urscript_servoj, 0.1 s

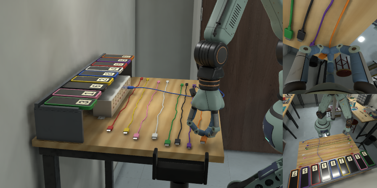R joints -44 22 118 -10 31 -129, 278 308 26, -1 5 -100, -100 -1 0, 0, tips 0 -8 133, 7 4 132, -5 5 133. Torso joints 198. Base. Camera 321 1302 474, 15 -94 -31, -99 -16 1
servoj([-0.7690, 0.3821, 2.0667, -0.1704, 0.5367, -2.2510])
rq_move(255)
set_thumb([0.000, -0.008, 0.133])
set_index([0.007, 0.004, 0.132])
set_middle([-0.005, 0.005, 0.133])
set_torso([0.198])
set_base([0.000, 0.000, 0.0000])

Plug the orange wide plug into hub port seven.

servoj([-0.7693, 0.3803, 2.0650, -0.1688, 0.5418, -2.2531])
rq_move(241)
set_thumb([0.000, 0.008, 0.121])
set_index([-0.011, -0.007, 0.115])
set_middle([0.013, -0.008, 0.114])
set_base([0.000, 0.000, 0.0001])
